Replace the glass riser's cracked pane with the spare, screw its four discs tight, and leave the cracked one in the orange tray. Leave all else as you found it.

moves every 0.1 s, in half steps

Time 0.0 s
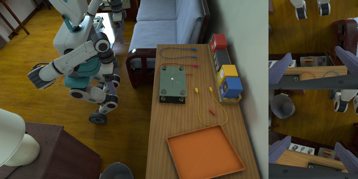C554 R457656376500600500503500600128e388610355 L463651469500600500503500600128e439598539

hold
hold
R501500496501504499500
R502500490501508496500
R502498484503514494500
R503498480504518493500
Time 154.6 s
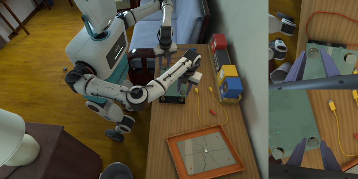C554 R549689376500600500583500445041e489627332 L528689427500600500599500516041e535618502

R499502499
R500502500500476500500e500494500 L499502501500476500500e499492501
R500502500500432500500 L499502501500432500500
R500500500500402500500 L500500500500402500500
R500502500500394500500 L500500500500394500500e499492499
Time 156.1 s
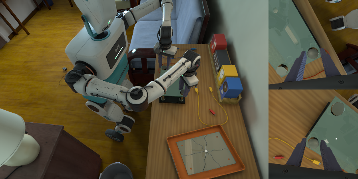C554 R549689376501600500460500592041e489627331 L528689427500600500409500540041e534613502

R500500500500392500500 L500500500500392500500
R501498501500390500500 L500500500499394499500e497488500
R500500500500390500500 L500502500499394499500
R500500500500392500500 L500500500500392500500
R500502500500392500500 L500500500500392500500e497488497
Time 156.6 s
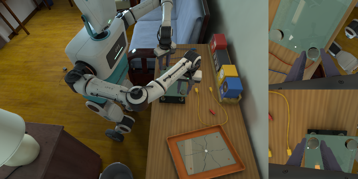C554 R549689376500600501403500523041e489627331 L528689427500600500412500453041e533610501

R500500500500392500500e500498500 L500500500500392500500
R500500500499392499500 L500500500500392500500
R500500500499392499500 L500500500500392500500
R499502501500390500500e500500500 L500502500500392500500
R500500500501390501500 L500500500500392500500
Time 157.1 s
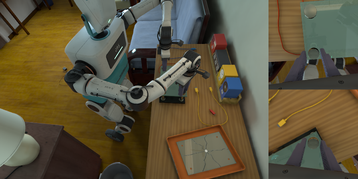C554 R549690376500600500429500429041e489627331 L528689427500600500494500400041e533607500

R500500500500392500500 L500500500500392500500e494486500
R500500500500392500500e500498500 L500500500500392500500
R500500500500392500500 L500500500500392500500
R500500500500392500500 L500500500500392500500
R500502500500416500500 L500502500500418500500
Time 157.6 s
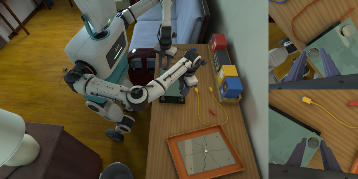C554 R549690376500600500531500405041e489627332 L528690427500600500586500449041e532604500

R500500500500460500500 L500500500500460500500
R500500500500490500500
hold
hold
R500500500500500500460 L500498500500500500460
hold
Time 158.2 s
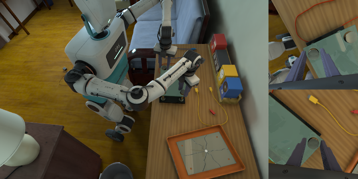C554 R549690376500600500541500409041e489627332 L528689427500600500591500458041e532603500

hold
hold
hold
hold
R500500500500524500500e499492499 L499500499500524500500e499500499
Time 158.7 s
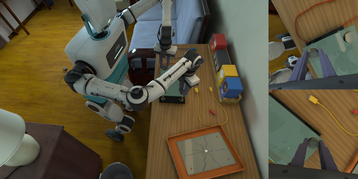C554 R549690376500600500541500409031e489627332 L528689427500600500591500458031e532603500

R500500500500568500500 L499500499500568500500
R500500500500598500500 L499502499500598500500
R500500500500608500500 L497502500500608500500
R500500500500610500500e499498499 L497502500500610500500e503512503
R500500500500608500500 L497502500500610500500
